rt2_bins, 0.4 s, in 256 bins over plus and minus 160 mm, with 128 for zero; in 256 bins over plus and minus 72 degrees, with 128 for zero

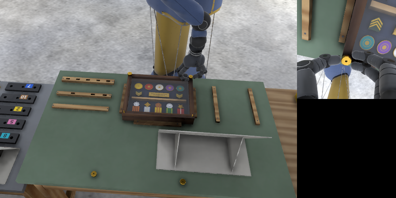R 527 -450 59, -1 0 -100, -49 -87 0, 25, tips 0 -25 158, 15 22 160, -15 22 160. Base. Camera 1185 -1227 1094, -50 38 -78, 59 81 1

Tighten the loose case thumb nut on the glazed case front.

0 128 129 128 128 127 201 215 128 128 128 128 128 128 128 128 128 128 128 128
